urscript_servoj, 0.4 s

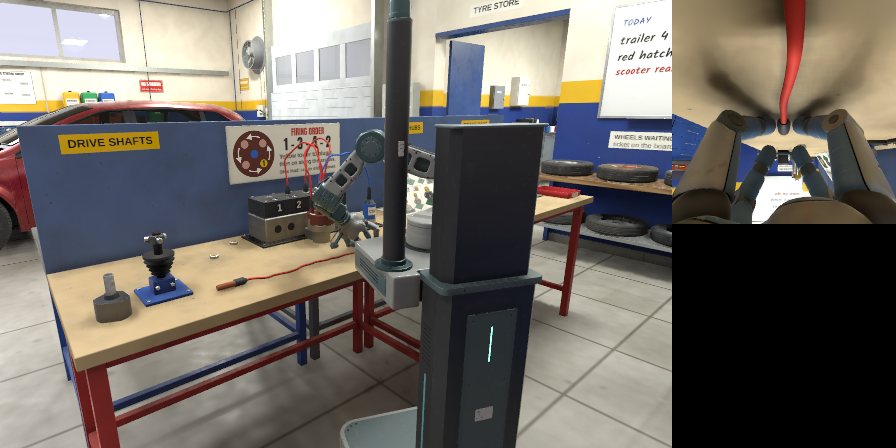R joints 52 -114 63 85 60 49 43, 486 28 30, 29 -68 -68, 84 -16 52, 36, tips 0 -27 158, 28 0 157, 0 28 157, -28 0 158. Torso joints 583. Base. Camera -920 536 500, 93 -25 -26, -27 -96 -1
servoj([0.9008, -1.9907, 1.1050, 1.4851, 1.0461, 0.8531, 0.7520])
rq_move(197)
set_thumb([0.000, -0.027, 0.158])
set_index([0.028, 0.000, 0.157])
set_middle([0.000, 0.028, 0.157])
set_ring([-0.028, 0.000, 0.158])
set_torso([0.583])
set_base([0.000, 0.000, 0.0000])

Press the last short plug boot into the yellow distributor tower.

servoj([0.9022, -1.9903, 1.1141, 1.4820, 1.0367, 0.8476, 0.7608])
rq_move(216)
set_thumb([0.000, -0.024, 0.157])
set_index([0.026, 0.000, 0.158])
set_middle([0.000, 0.021, 0.157])
set_ring([-0.020, 0.000, 0.158])
set_base([0.000, 0.000, -0.0001])
